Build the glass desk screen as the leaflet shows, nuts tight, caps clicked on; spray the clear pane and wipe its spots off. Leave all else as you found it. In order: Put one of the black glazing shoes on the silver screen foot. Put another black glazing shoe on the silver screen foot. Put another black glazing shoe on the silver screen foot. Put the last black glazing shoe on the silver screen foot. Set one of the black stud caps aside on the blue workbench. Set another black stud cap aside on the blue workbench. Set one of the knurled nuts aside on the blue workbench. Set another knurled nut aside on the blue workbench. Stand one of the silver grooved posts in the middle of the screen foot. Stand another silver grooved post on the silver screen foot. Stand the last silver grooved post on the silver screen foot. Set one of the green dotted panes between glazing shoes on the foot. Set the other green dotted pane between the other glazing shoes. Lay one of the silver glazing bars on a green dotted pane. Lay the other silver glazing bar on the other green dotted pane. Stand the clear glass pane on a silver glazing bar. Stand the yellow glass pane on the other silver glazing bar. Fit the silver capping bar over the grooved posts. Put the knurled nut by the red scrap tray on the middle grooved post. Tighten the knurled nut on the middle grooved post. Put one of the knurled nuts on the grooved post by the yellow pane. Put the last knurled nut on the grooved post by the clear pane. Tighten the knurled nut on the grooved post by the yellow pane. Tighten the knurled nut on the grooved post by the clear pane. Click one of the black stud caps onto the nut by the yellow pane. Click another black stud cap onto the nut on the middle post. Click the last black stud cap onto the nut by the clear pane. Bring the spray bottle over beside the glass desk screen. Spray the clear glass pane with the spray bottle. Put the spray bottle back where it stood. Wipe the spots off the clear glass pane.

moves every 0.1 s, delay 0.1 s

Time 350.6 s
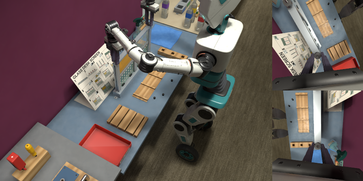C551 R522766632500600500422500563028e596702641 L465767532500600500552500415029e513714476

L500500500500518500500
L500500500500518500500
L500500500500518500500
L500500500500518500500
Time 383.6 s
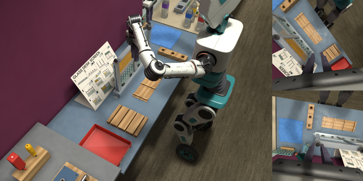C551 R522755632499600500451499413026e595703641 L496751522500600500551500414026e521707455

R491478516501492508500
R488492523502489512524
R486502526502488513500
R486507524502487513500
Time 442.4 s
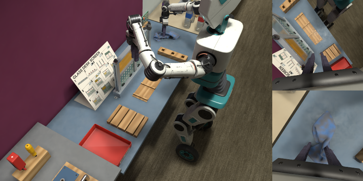C551 R560842704500600500500500400070e615749660 L496751522500600500551500414026e521707455

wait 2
R500499499
R501496499
R501484499500499499500
R501469500
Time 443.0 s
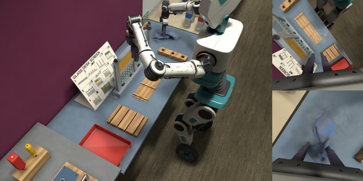C551 R560840704500600500501500400070e617747661 L496751522500600500551500414026e521707455

R500457500500500500500
R500451500
R500452500
R500457500
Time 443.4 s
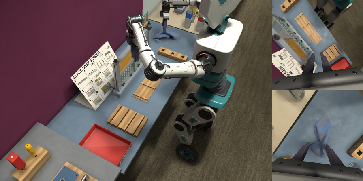C551 R560821704500600501501501400070e622737665 L496750522500600500551500414026e521707455

R501468500
R500479499
R500490500
hold
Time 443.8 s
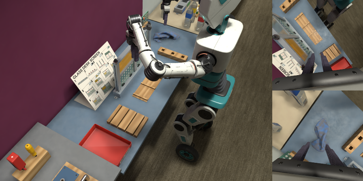C551 R560809704500600500501500400070e624733665 L496751522500600500551500414026e521707455

hold
hold
hold
hold
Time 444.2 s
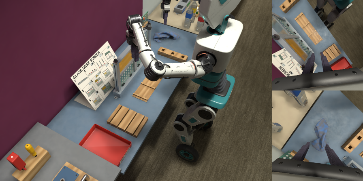C551 R560809704500600500501500400070e624733665 L496751522500600500551500414026e521707455

R500500500
hold
hold
hold
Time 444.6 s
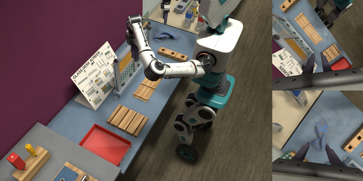C551 R560809704500600500501500400070e624733665 L496751522500600500551500414026e521707455

done
